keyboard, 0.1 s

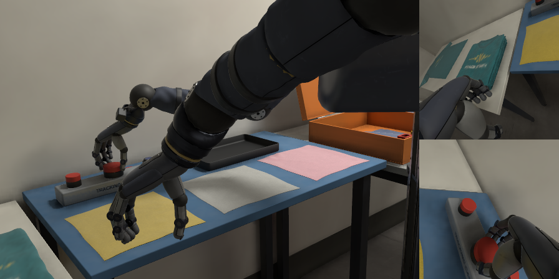R -300 370 1133, -3 100 0, -97 -3 25, 46, tips 15 14 124, 21 75 125, 4 76 125, -13 68 121, -28 71 109. L -101 298 584, 0 100 0, 98 0 -21, 57, tips 15 -10 124, 21 -83 126, 4 -83 125, -13 -83 122, -28 -85 109. Base. Camera 441, -1 26 96, 100 6 0

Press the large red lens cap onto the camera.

R> f1 x15 L> x1
